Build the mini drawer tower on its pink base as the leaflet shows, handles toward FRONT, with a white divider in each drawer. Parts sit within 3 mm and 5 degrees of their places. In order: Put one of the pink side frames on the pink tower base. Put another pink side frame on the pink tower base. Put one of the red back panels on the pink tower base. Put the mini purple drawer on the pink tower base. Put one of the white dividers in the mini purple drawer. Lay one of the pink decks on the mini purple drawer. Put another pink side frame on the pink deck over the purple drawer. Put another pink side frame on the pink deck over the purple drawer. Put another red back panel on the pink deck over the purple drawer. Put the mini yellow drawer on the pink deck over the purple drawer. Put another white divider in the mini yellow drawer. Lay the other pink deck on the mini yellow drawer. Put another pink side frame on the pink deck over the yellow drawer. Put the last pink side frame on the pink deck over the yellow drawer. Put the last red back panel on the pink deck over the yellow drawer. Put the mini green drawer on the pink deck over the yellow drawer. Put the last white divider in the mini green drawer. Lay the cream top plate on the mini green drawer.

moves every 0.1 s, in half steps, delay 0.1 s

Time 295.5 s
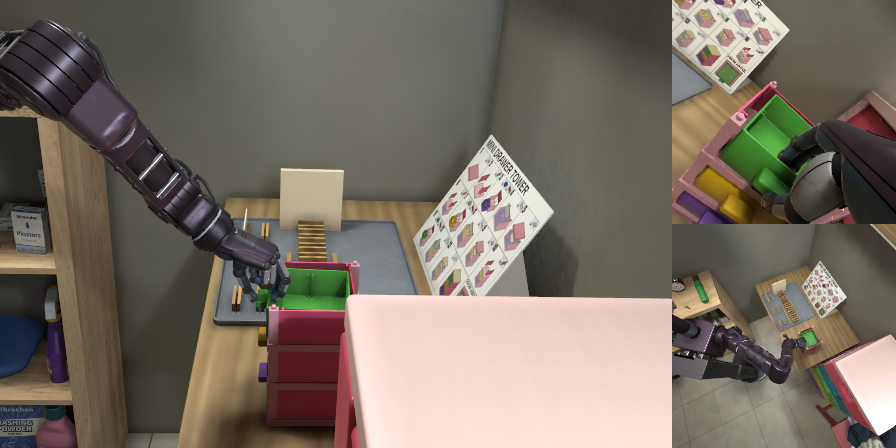C524 R480639488517599500599483500019t513522604i520554605m506553606r492536547l482535543e423550452

R499462503t500496500i500505500m500505500
R499442507503500501500
R495438528515500500500t500499500m499504500r500498502l500500502
R491448556532498499500i500502500r500498505l500499502
R487472583550498501500r500499504l500498505
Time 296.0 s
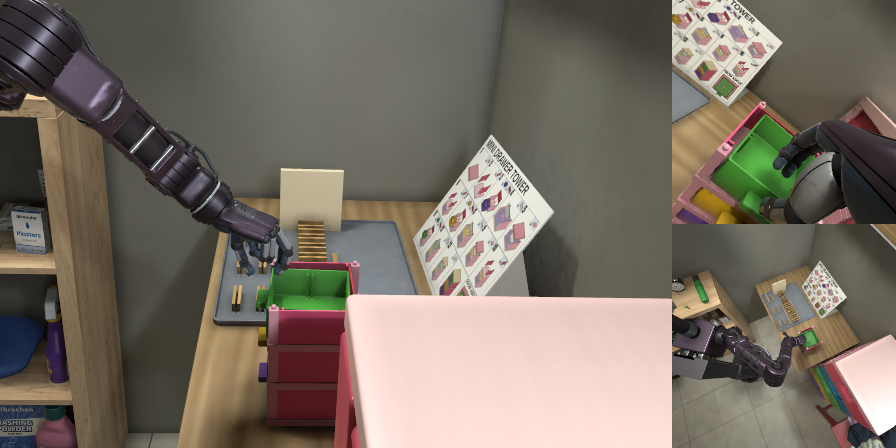C524 R480628492517598507599483499028t513518604i520559605m506559606r492535548l482535544e419543451

R485490604560498503500r500499503l500499503
R483502620563498506500r500500502
R483504626559496512500l500500501
R482502633553494519500r500500502l500500501
R484502637545492525500
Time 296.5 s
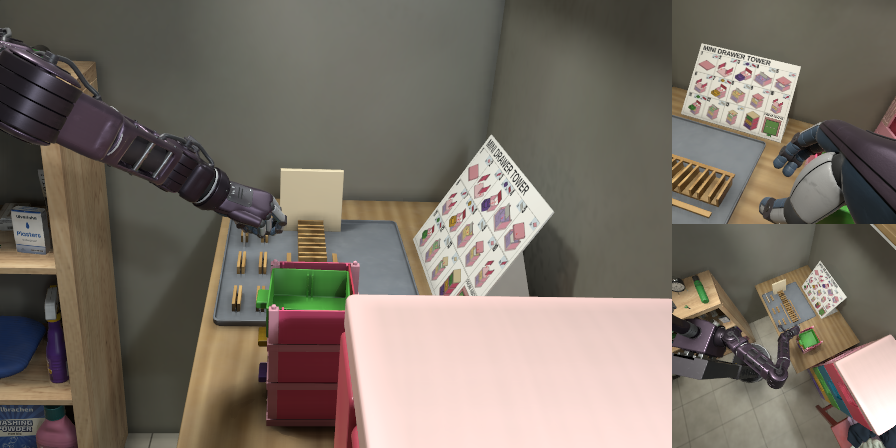C524 R475626521510583554600492494029t513518604i520560605m506560606r492534553l482533547e419556447

R484502637533492527500r500500503l501500502
R484502637522492527500
R484500639513490527500
R483500641506490524500l500500501
R481500640495492519500
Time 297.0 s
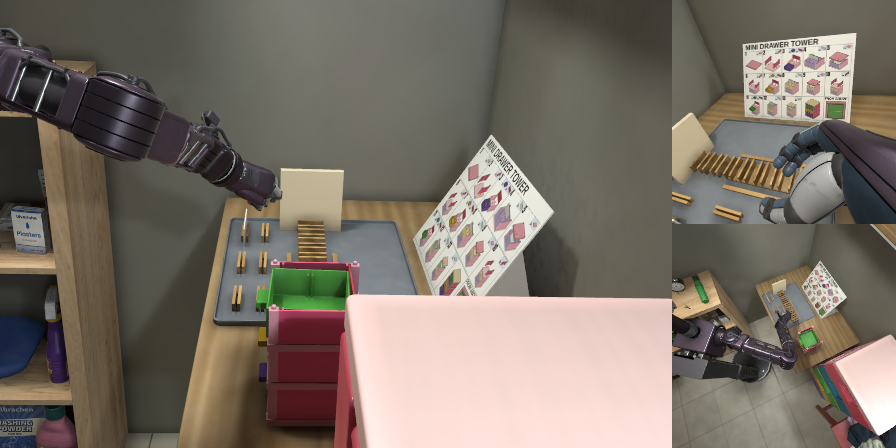C524 R470626557487568572599517502029t513518604i520560605m506560606r492534556l482533549e438566462

R480498639488492514500
R479496641483492505500
R480496643477494497500
R478496644471496488500
R475496643468496481500e523498679
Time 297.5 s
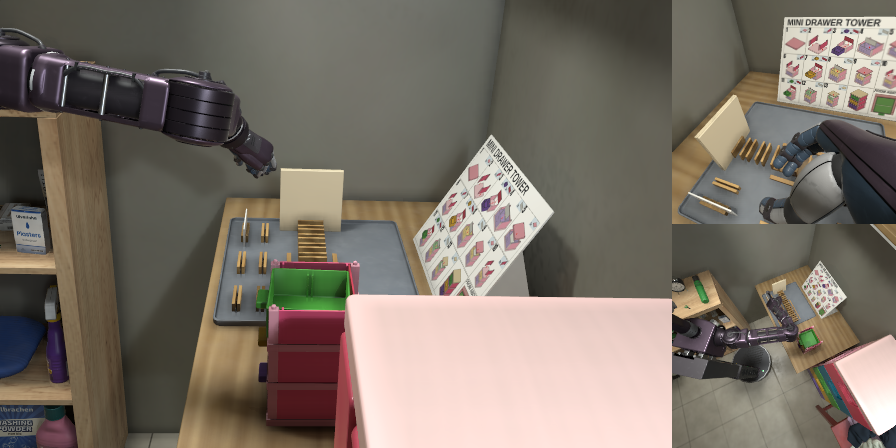C524 R465626592478577560597524505029t513519604i520560605m506561606r492534556l482533550e456572494

R474496645463498470500
R473502642464500461500e475476699
R471526632464500456500e446468703
R478554613470500459500e427494678
R487590577479500470500e432538622
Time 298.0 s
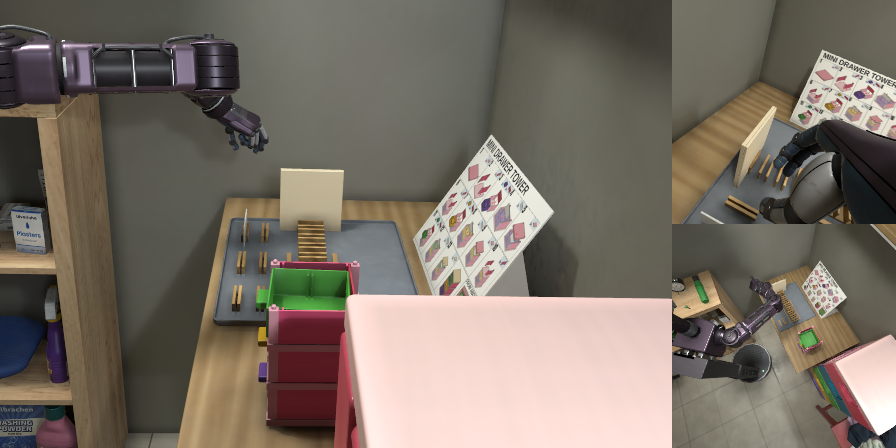C524 R460630626502594533600497503029t513519604i520560605m506561606r492534556l482533550e453569544

R492622538489500483500e445574571
R498636510e456586540
R500636500500498496500e458588524
R498610496e464574517
R498582496
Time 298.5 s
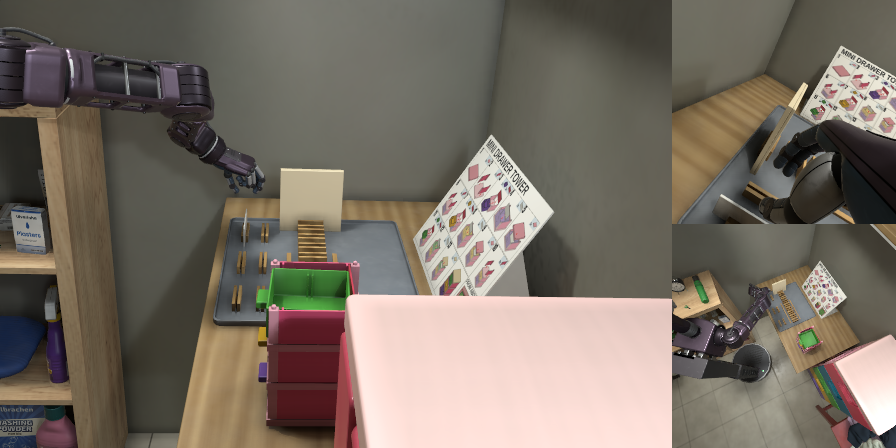C524 R459660634512596526599486504029t513519604i520560605m506561606r492534556l482533550e439584564

R498542496
R500516496
hold
hold
hold
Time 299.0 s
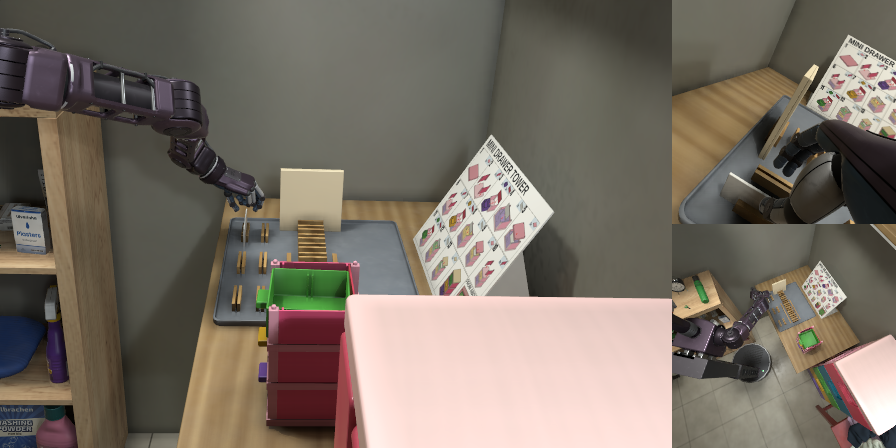C524 R459668634513596526599486504029t513519604i520560605m506561606r492534556l482533550e435592565

hold
hold
R497498497
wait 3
R497516499t500504500i500496500m500494500
R498532496
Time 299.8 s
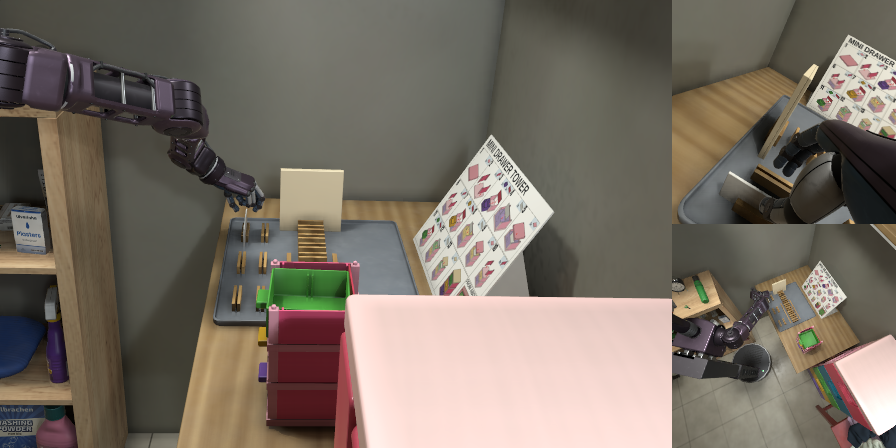C524 R459668634513596527599486504029t513519604i520560605m506560606r492534556l482533550e435592565

R498542496t500504500i500496500
R498538496500500500500i500499500m500498499
R497526497t500506499i500497500m500497499r500500498l500500499
Rt500501500i500499500m500499500r499500500l500499500
Rt500505498i500497499m500497499r500500499l500500499
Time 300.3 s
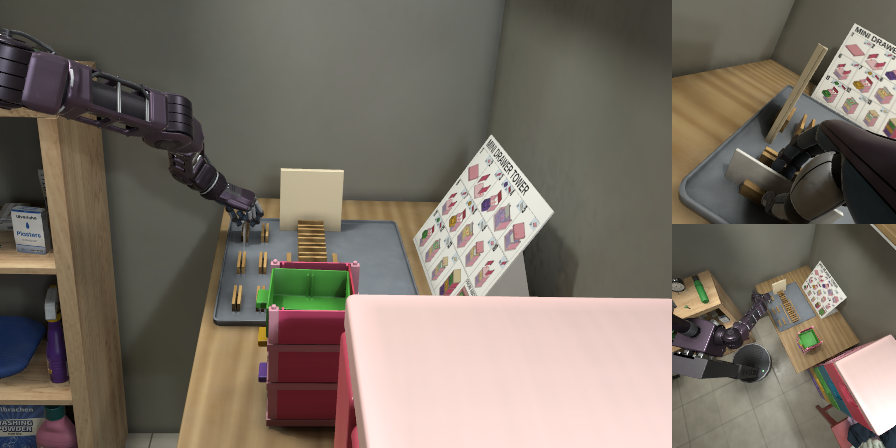C524 R459677633512596526599486505017t513525604i520555605m506554605r492534555l482533550e431598565

Rt499499500i500500501m500501500r500500501l500500501
Ri500500501
Rt499501502i500497501m500497501
Rt500502501i500494500
Rt500504500i500493499
Rt500506500i500493500m500495500
Ri500494500m500494500
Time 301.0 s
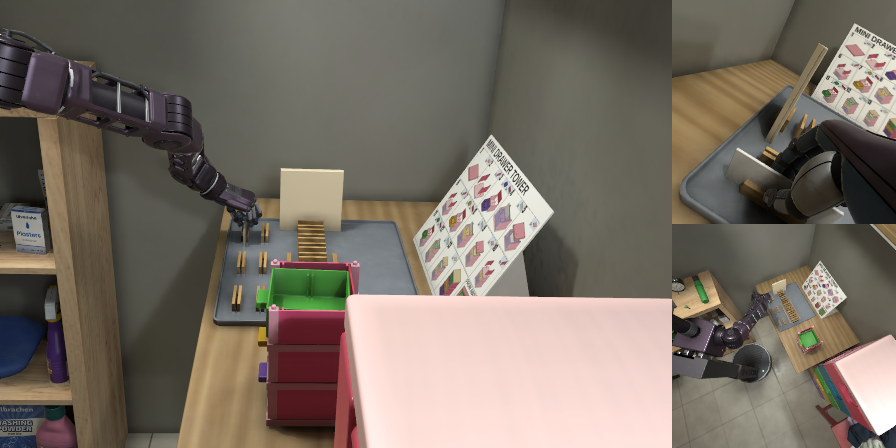C524 R459677633512596526599486505010t513527605i520549606m506550605r492534556l482533550e430599566

Rt500504500i500494500
Rt500505500m500495500
Rt500504499m500499499
Rt501509497i499496498m499497498r500500498l501500498
Ri498496498
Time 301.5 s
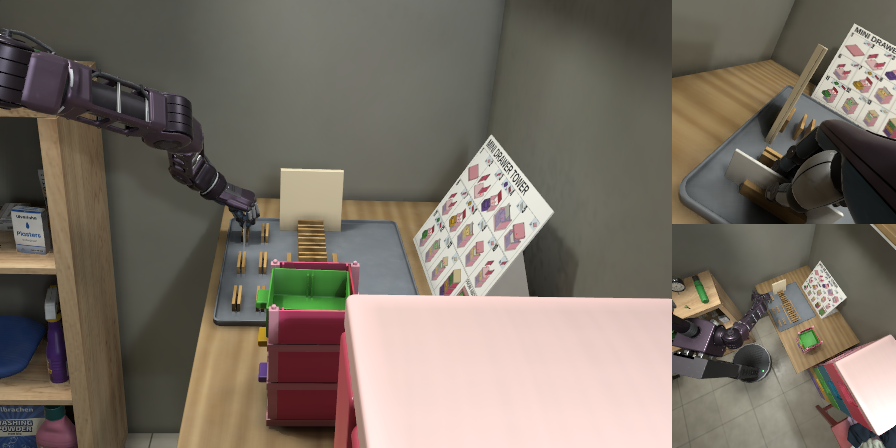C524 R459677633512596526599486505000t512531605i521544606m506544606r492534556l482533550e431599566

R498486501t501510497i498494498m499495498r500500497
R497466499i498493498l500500498
R497436499r500500498l500500498e534450492
R497408499e543432489
R497412499i499495498r500500498l500500498e537438489
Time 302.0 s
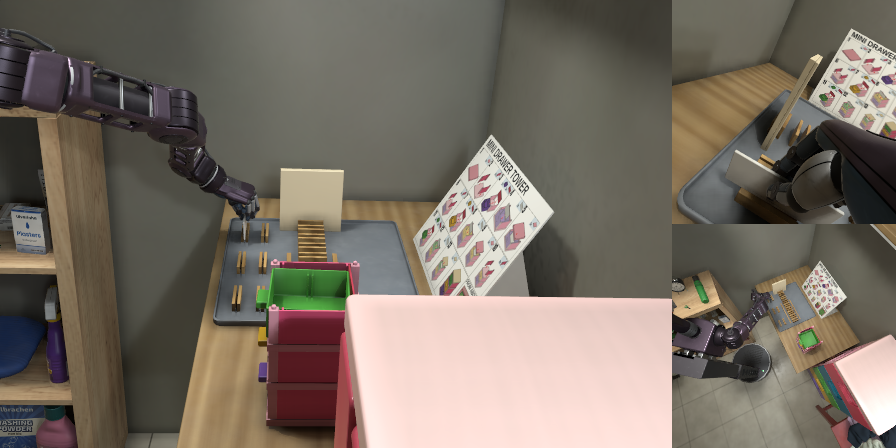C524 R459671633513596526599486505000t512532605i520543606m505544605r492534553l482533547e434594564

R497452499
hold
Ri500498499r500500498l500501498
hold
R496494500
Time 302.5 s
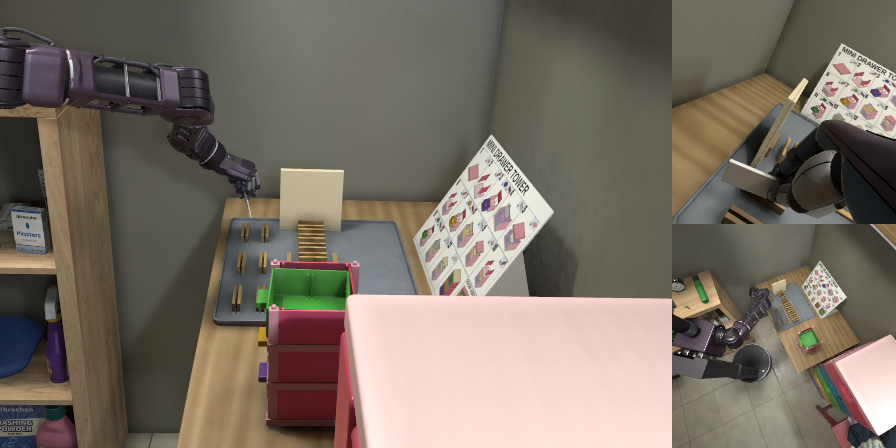C524 R459659633513596526599486504000t511531605i520541605m505544605r492534550l482533545e439586563

R496470500
R497438499t503511496r500501499l500501500
R500400500e527436482
R497376499e525414487
R498364496
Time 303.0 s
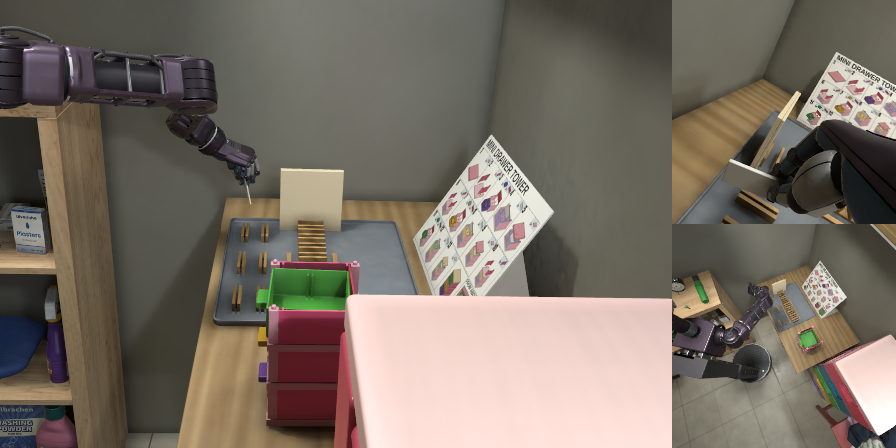C524 R459648633512596527599486505000t512531605i520540605m505544605r492535549l482535544e442579561

R501366487502502504500
R511382459508502514500e530396442
R520406424516502522500e543408402
R530440390523504529500e554448356
R535476371527504534500e554502323
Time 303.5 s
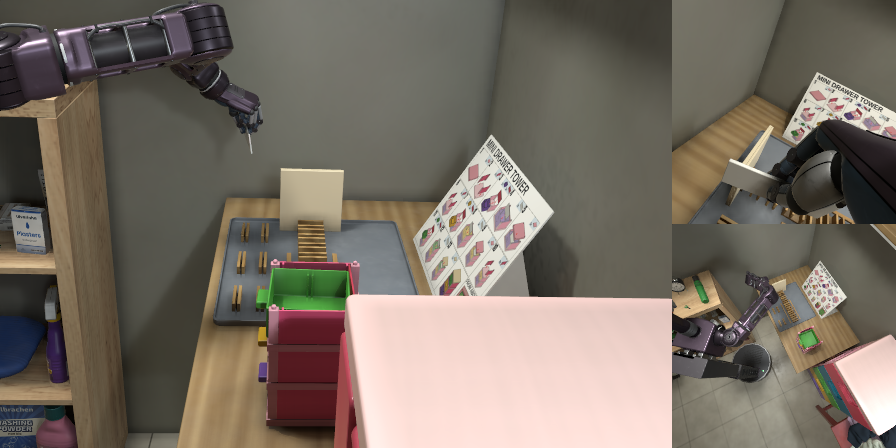C524 R461618626506595532600493503000t512531605i520540605m505544605r492535548l482535544e450555548

R536496363529504533500e538530311
R536500363529506527500
R533502362526506520500
R532502365523506514500
R530502366521506509500
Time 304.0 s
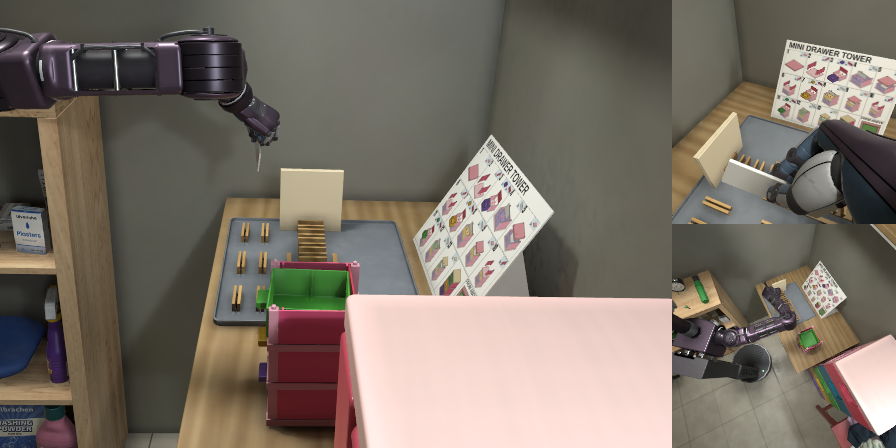C524 R470615593485583554598517500000t512531605i520540605m505544605r492535548l482535544e458561503

R531500368517506504500
R531502368512506497500
R532502369506506493500
R532500369501506491500e413536400
R532500369496508491500t503512497r499501500
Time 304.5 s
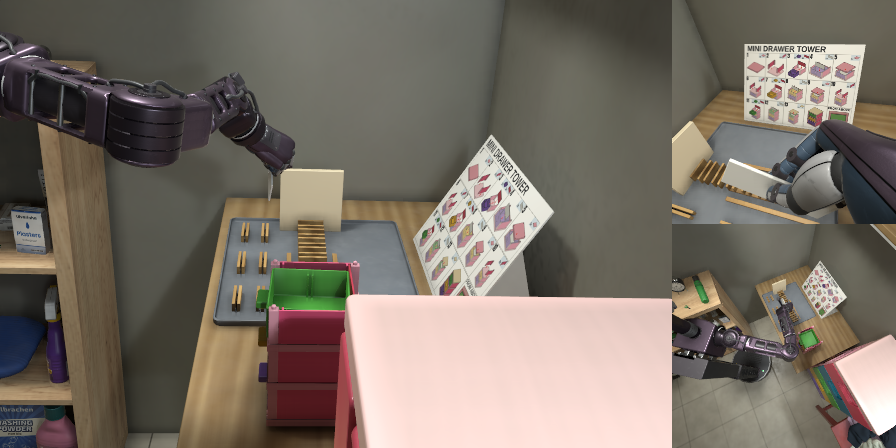C524 R479615559487574566598519498000t512531605i520541605m505544605r492535548l482535544e442571466

R530500370492508490500
R529500373485506489500
R532498374476506490500e443496461
R534498373471506493500e453490470
R534498375464504498500e467480479
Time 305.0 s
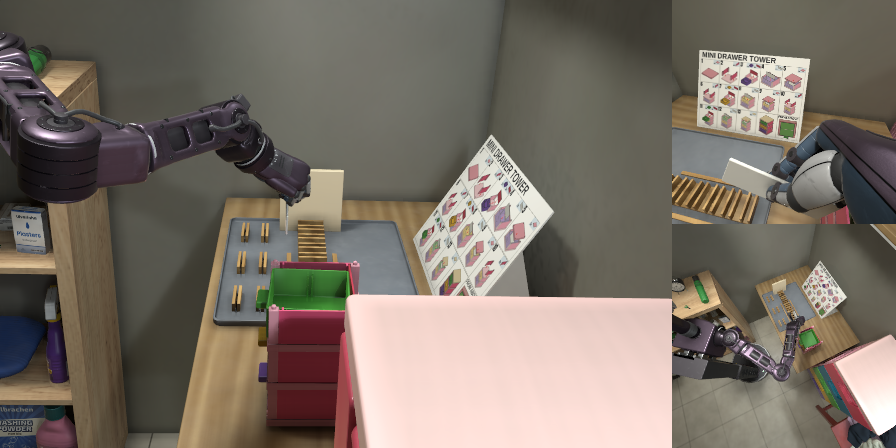C524 R488615525498581558599509491000t512531605i521541605m505544605r491536548l482535544e422574449

R533500378461504499500e479476487
R531512387460504502500e491476493
R528530397460504504500e499482498
R519546436473502503500
R508552473485502500500
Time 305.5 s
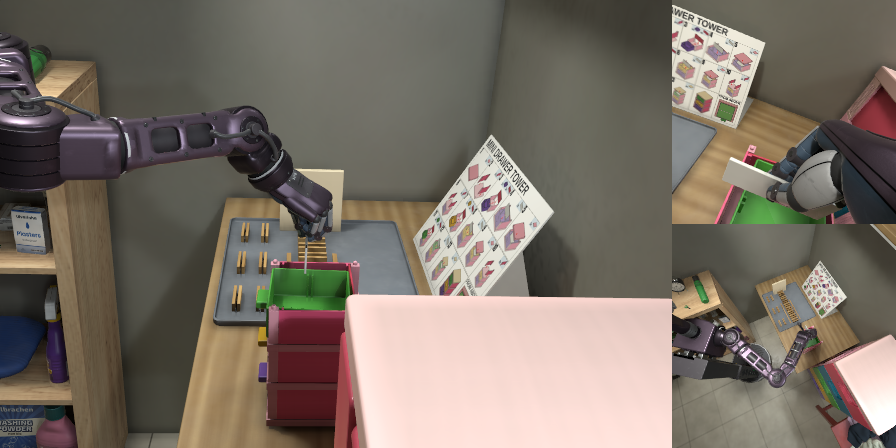C524 R496618493500595530599505485000t512531605i521541605m505544606r491536548l482535544e417569446

R501536497
R499514503
R500500504500500500500
hold
hold
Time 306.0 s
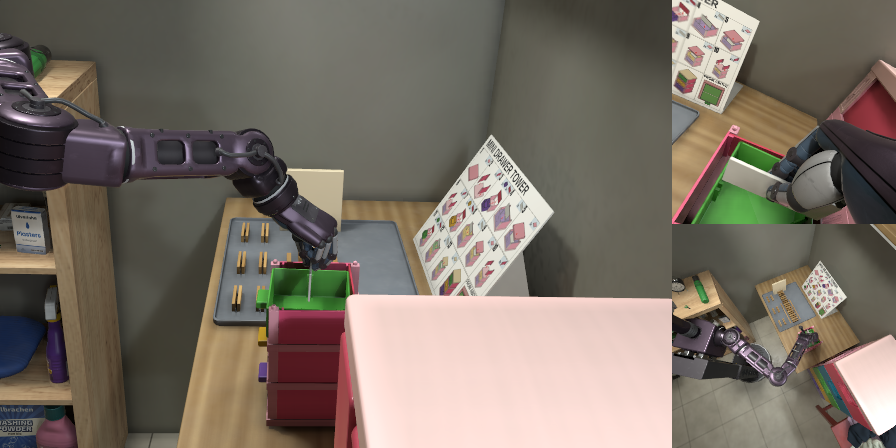C524 R498625489500597524599504484000t512531605i521541605m505544606r491536548l482535544e418570446

R497506503499498498500
R495510504500498496500
R495510504
R497506503
R499506503
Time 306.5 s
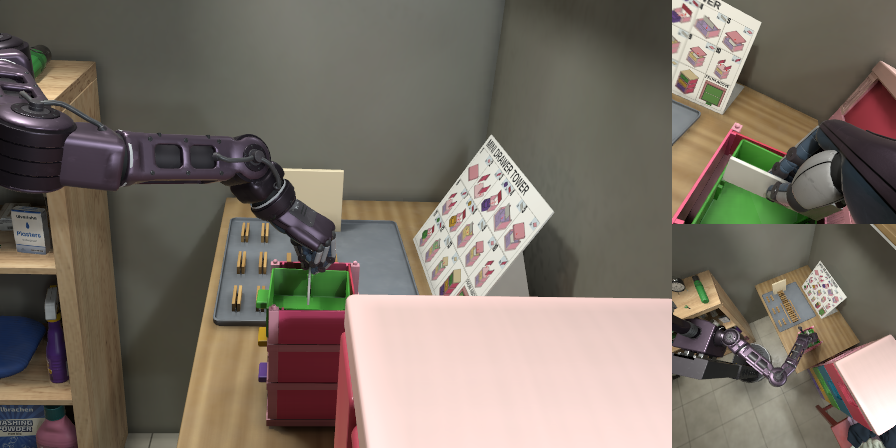C524 R497627489501597524599502485000t512531605i521541605m505544606r491536548l482535544e418570446

R499508503
R499510503
R499512503i498497499
R499514503
R500514504
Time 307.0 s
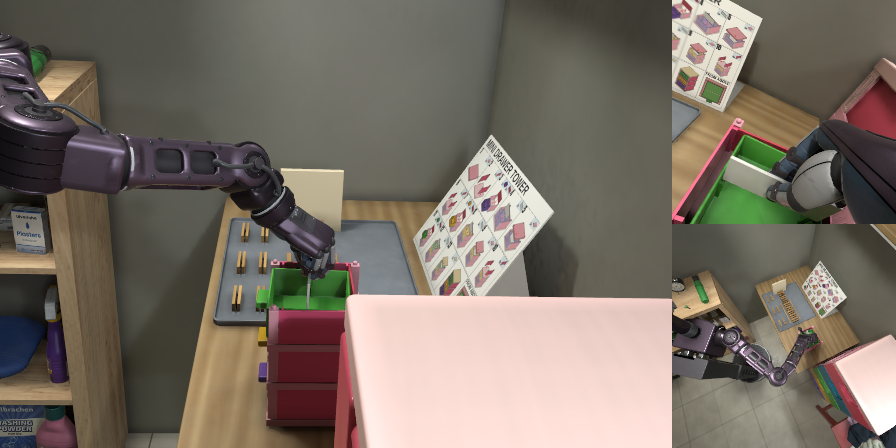C524 R497630489501597524599503485000t512531605i520542605m505544606r491536548l482535544e418571446

R499508503
hold
hold
R499500503
hold
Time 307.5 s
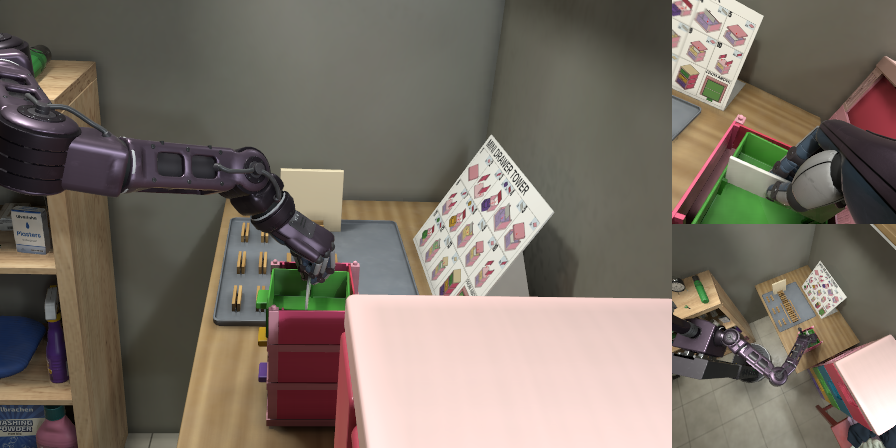C524 R497631489501597524599502485000t512532605i520542606m505544605r491536548l482535544e418571447

R499494503
R499486503
R499480503
R499476503
R499480503
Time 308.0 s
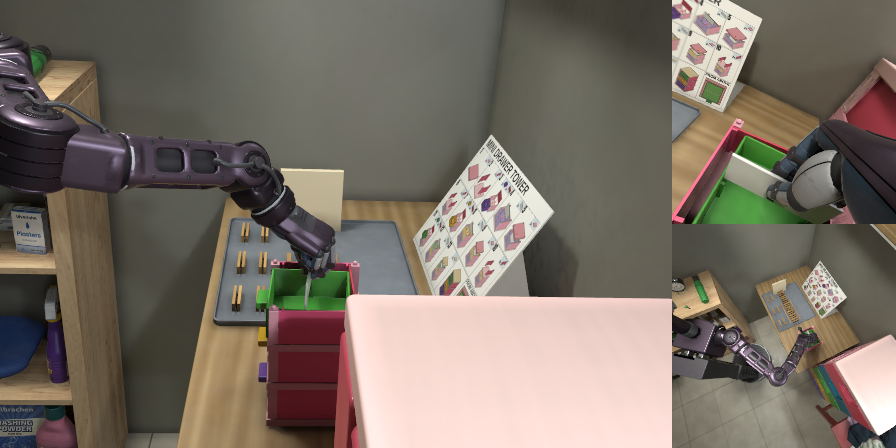C524 R497628489501597524599503485000t512532605i520543606m505544605r491536548l482535544e418570446

hold
hold
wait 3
R498500505
hold
R500500504
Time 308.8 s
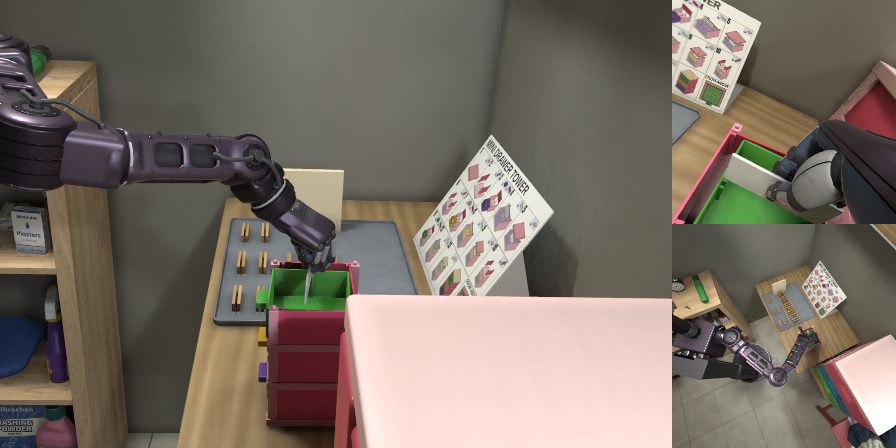C524 R497627490501597524599503485000t512532605i520543606m505544605r491536548l482535544e418570446

hold
hold
hold
R498498501502492495500t501511496
R497498499503488492500
R497500499501490493500
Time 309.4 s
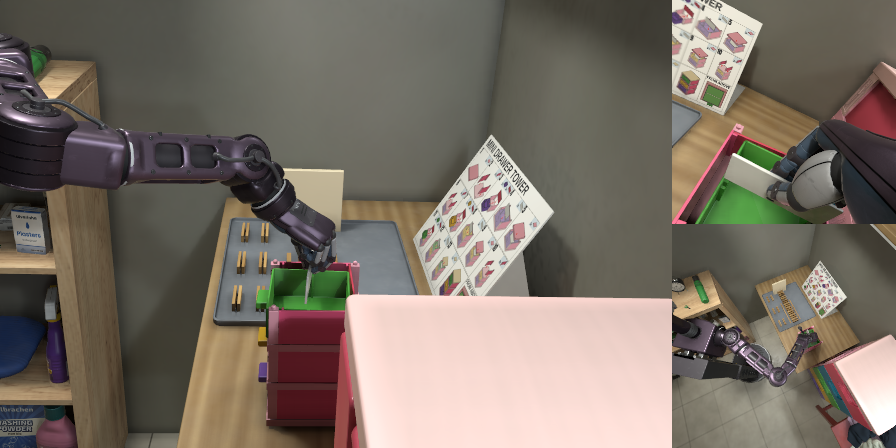C524 R498627490502597525599501487000t512532605i520543606m505544606r491536548l482535544e417570446

R499504503e495510498
R500508504
R500508504
R499510503
R499512503
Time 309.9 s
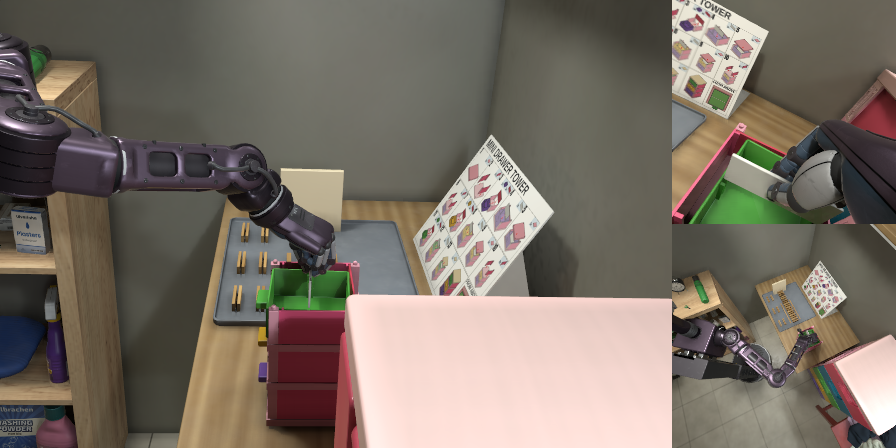C524 R497628489504597525600499491000t512532605i520543606m505544606r491536548l482535544e416571445

R499514503
R499514503
hold
R499502503
hold
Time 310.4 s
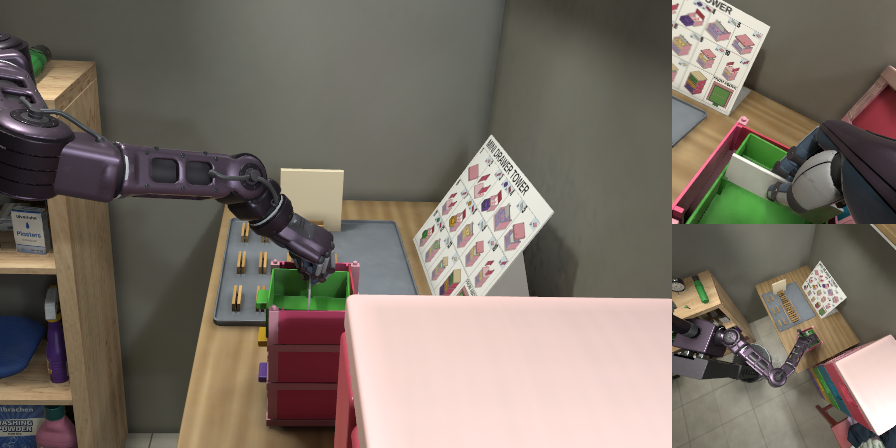C524 R497631489504597525600499491000t512532605i520543606m505544605r491536548l482535544e417572446

hold
R497506503
R497514503502500499500
R499524507502496499500
R501528508499492498500
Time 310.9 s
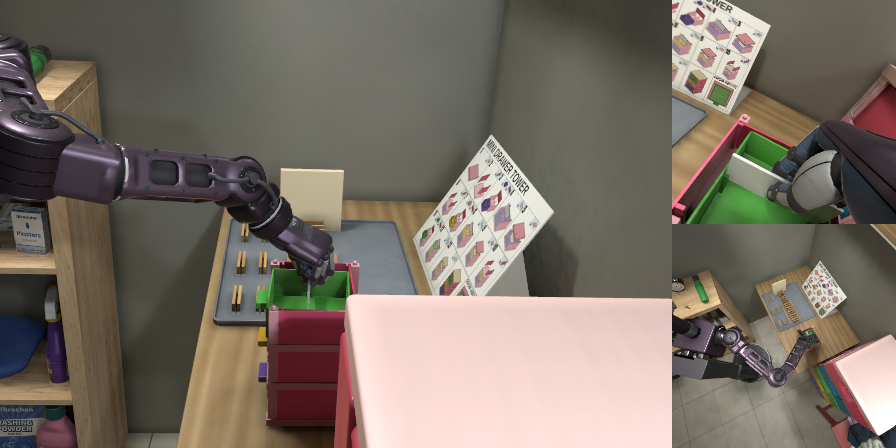C524 R497633489504597526600498491000t512532605i520543606m505544605r491536548l482535544e416572446

R501526508499492498500
R500522506500494500500
hold
R499504503
hold
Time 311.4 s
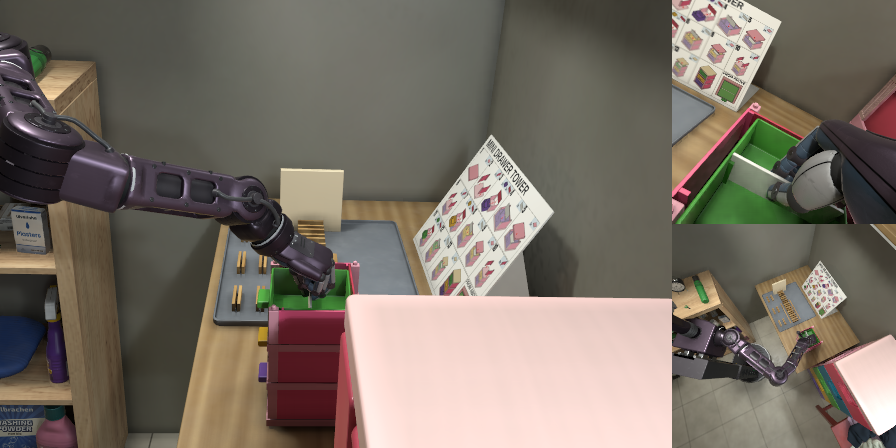C524 R498639490503596526600498496000t512532605i520543606m505544605r491536548l482535544e418573447

hold
R499500503t501506498i500498499m500498499
Rt500499500i500501500m500499500
R499492503t500498500i500502500m500502500
R497476503t500496500i500507501m500505500
R497452503t500491499i500513500m500511500r500500501l500500501
R499432503t501486499i500519499m500515500l500499503e488480492
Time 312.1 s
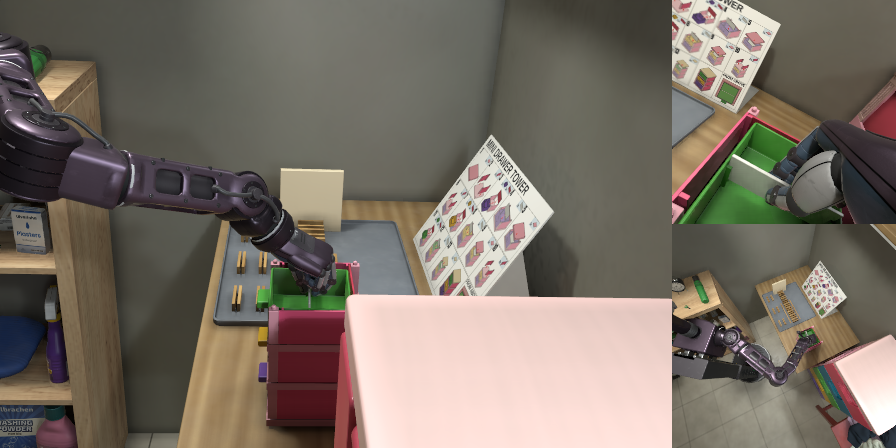C524 R498636490503596526600498496005t512528605i519544606m505547605r491536548l482535544e418573447

R499428503t501491499i500516499m500511500r501498503e491484495
R499438503t501496500i500509499r500498503l501498503e489488494
R500462504i500502500r500499502l501499503
Rt500501500r500500502
Rr500500502
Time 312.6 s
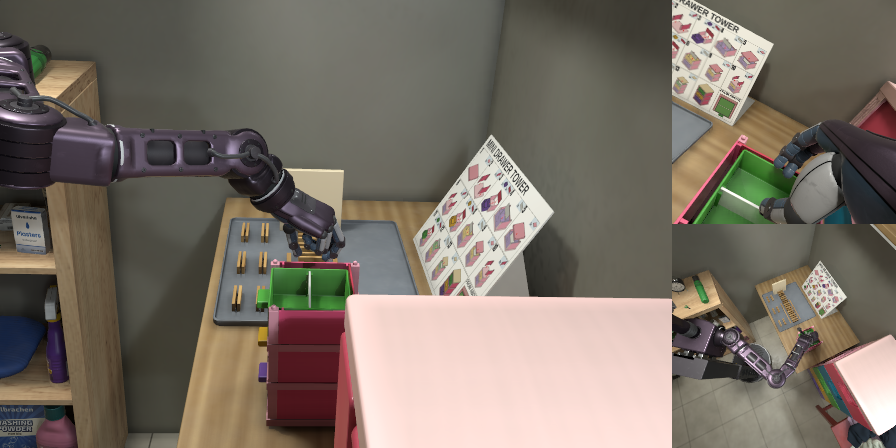C524 R497622491503596526600498496029t513518604i519560605m505559605r492534552l482533548e416569445

R499498503l500500501
R499498503r500500502
Rl500500501 B499498503
B497493513
Rr500500501 B495486527
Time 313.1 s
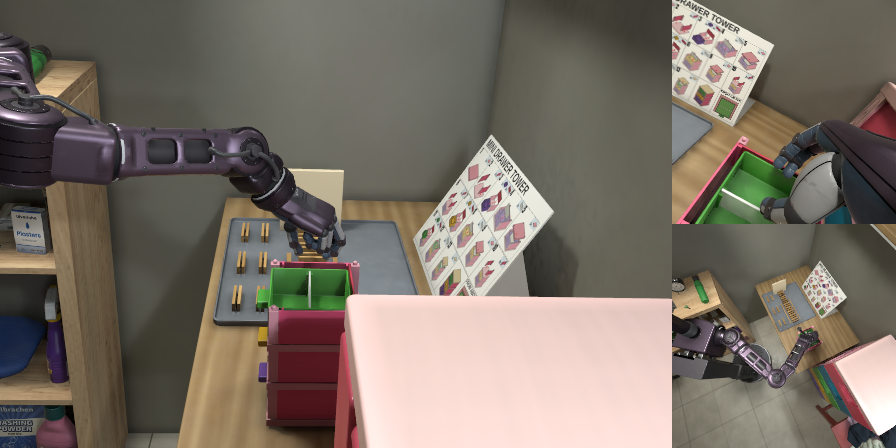C524 R498621491503596526600498497028t512519604i519560605m505559605r492534555l482533550e416569445

B493478541
B491471553
B489466562
B488463569
B488461573
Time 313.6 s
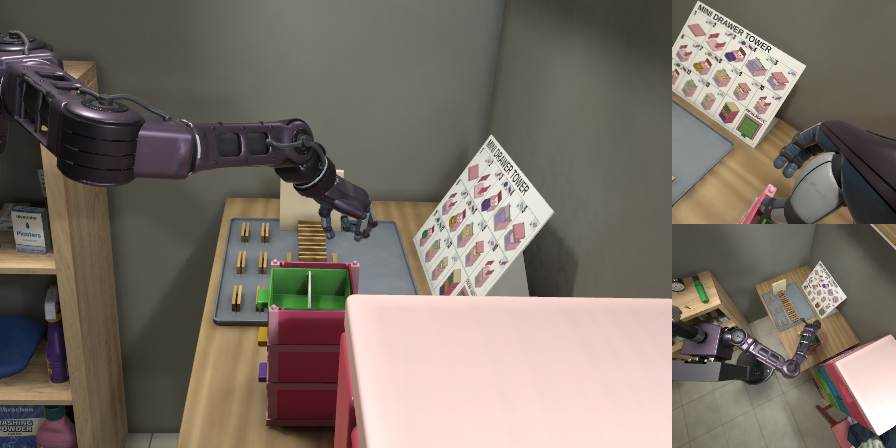C524 R511622510498596526599498516028t512519604i519560605m505559605r492534555l482533550e436569449

B488461573
B488461572
B489465565
B491470556
B492475547
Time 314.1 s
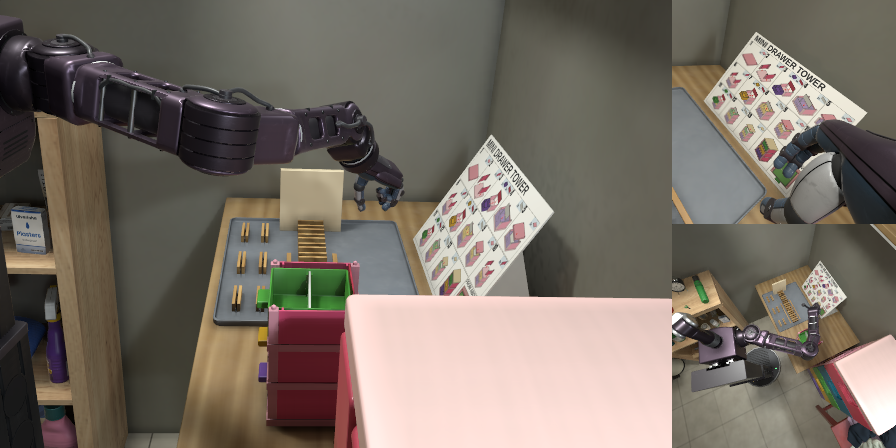C524 R523622540491596525591498541028t512519604i519560605m505559605r492534555l482533550e467569461

B494482534
B496490519
hold
hold
hold
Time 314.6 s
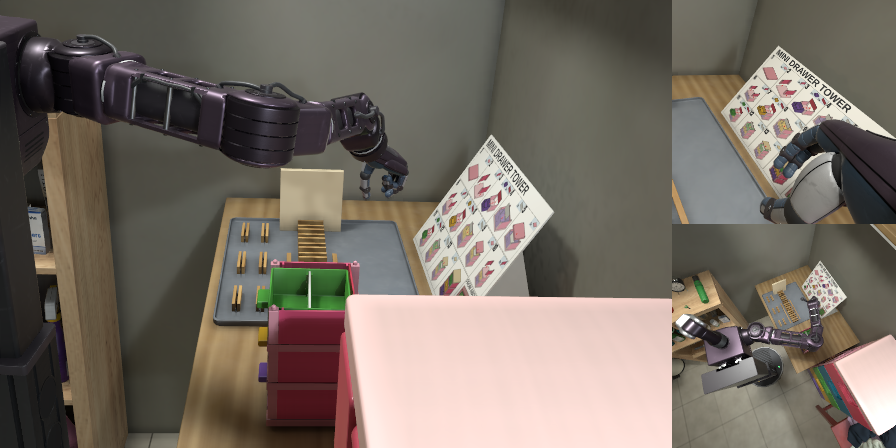C524 R525622550489596524587498549028t512519604i519560605m505559605r492534555l482533550e478569469

hold
hold
R486504528490492496500
R466508558481484491500
R447512591470474486500
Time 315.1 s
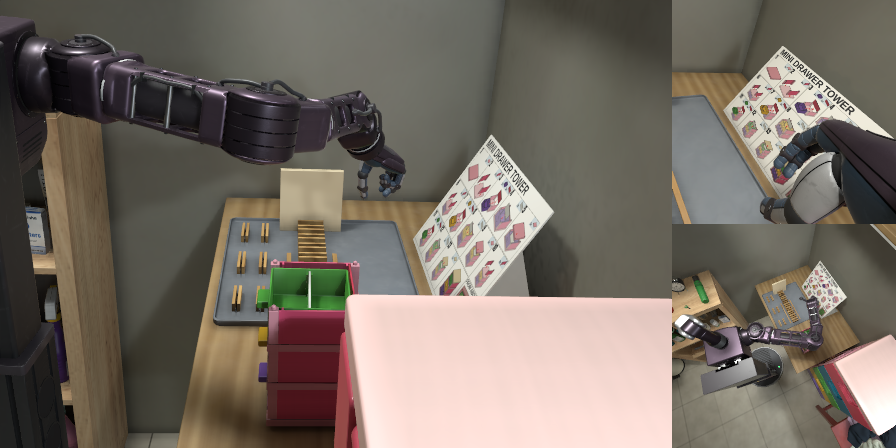C524 R523622553490598519585499552028t512519604i519560605m505559605r492534555l482533550e479568470

R439516612463468483500
R432520622459462476500
R429520621462460471500
R428520619465458467500
R430518612468460466500
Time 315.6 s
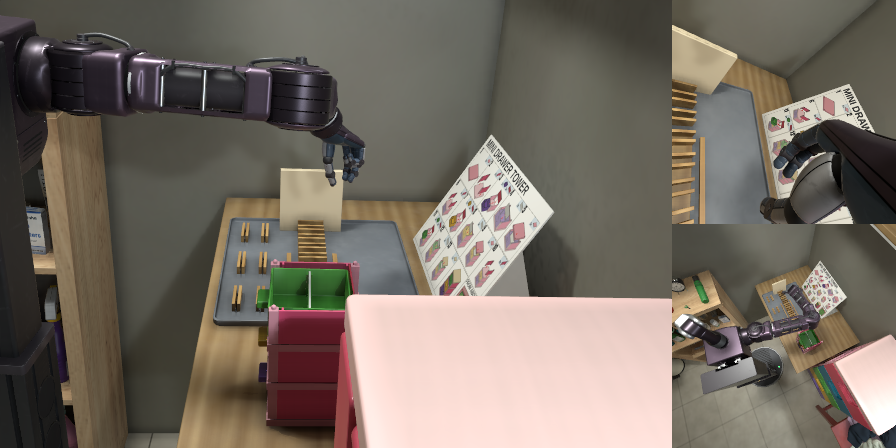C524 R508627580509599487566504575028t512519604i519560605m505559605r492534555l482533550e490566498

R431520609473458461500
R434518606477460460500e484514632
R432520602480460457500e472514629
R434518601483460453500
R434522597486462452500
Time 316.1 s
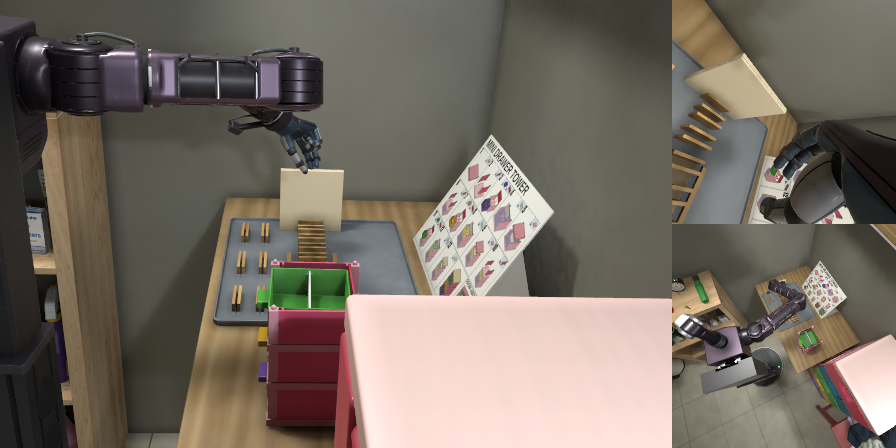C524 R492632607549584476537504593028t512519604i519560605m505559605r492534555l482533550e487570533

R434522597490462450500
R436522596494464448500
R437526594495464448500
R440538590500468448500
R449556580502472454500
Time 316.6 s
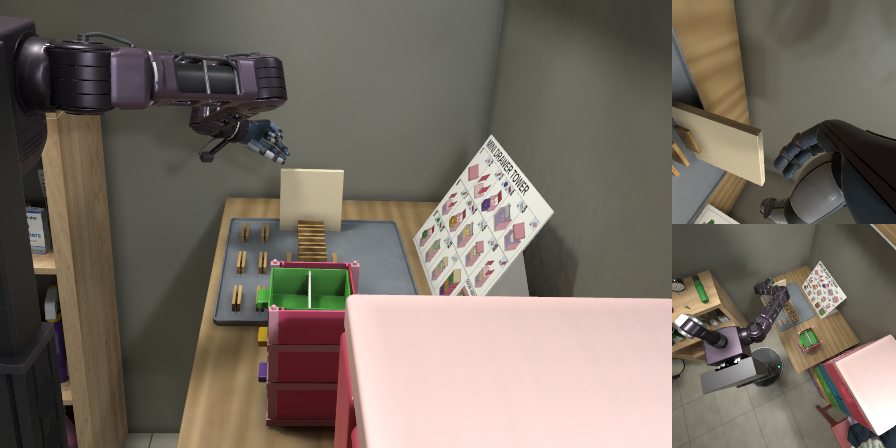C524 R477637633586551493507502600028t512519604i519560605m505559605r492534555l482533550e471578560

R465590551502480469500e415570551
R483612522502490484500
R497600503
R500574496500498500500
R500538496
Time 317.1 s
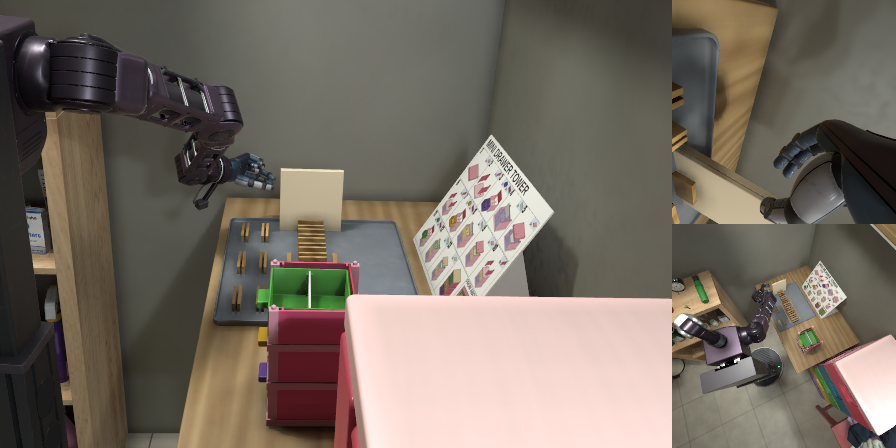C524 R471659643594533503496500600028t512519604i519560605m505559605r492534555l482533550e451596571

hold
R501502497501500502500
hold
hold
R513500495
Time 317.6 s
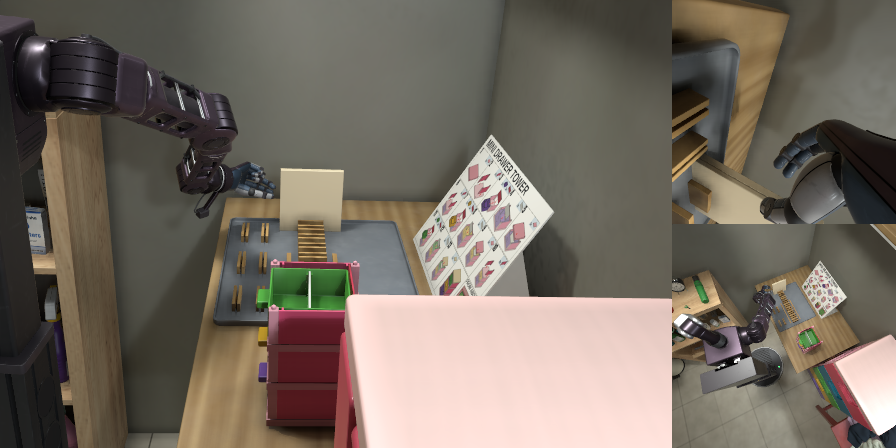C524 R472662642594534504496500600028t512519604i519560605m505559605r492534555l482533550e448599571

R526504494
R533508495502500499500
R530508498
R517504499
R504500498
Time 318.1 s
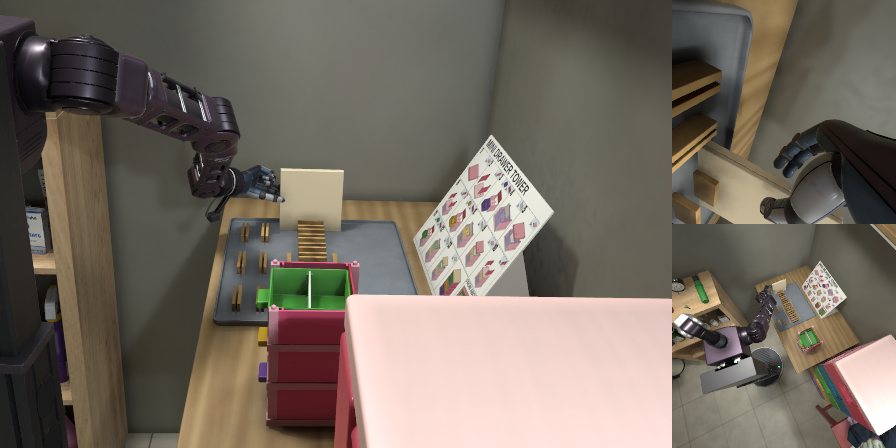C524 R478664642594534504496500600028t512519604i519560605m505559605r492534555l482533550e450601570

hold
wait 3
R498498496
hold
R498498496
hold
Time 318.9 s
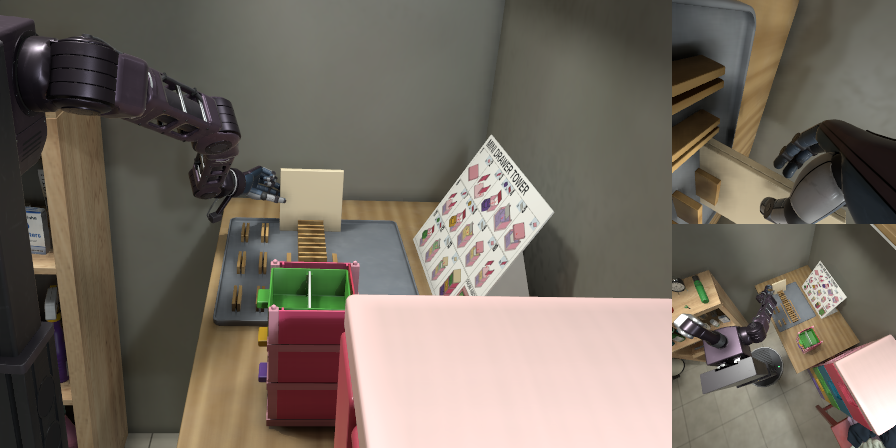C524 R479664642594534504496500600028t512519604i519560605m505559605r492534555l482533550e450601569

hold
Rt500504500i500495500m500495500
hold
Rt500504500m500495500
Rt500504500i500495500m500494500
Rt500504500i500495500m500495500
Rm500494500
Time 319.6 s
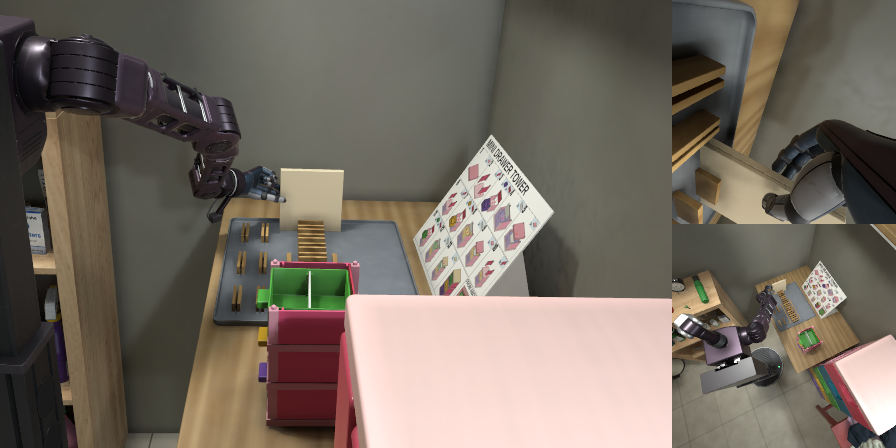C524 R479664642594534504496500600018t513523604i519555605m505554606r492534555l482533550e450601569

Rt500504500i500495500m500494499
Rt500504500i500495500m500494500
Rt500500501i500495500m500499499
Rt500499500i500496500
Rt501508498i500497499m500496498r500500499l500500499
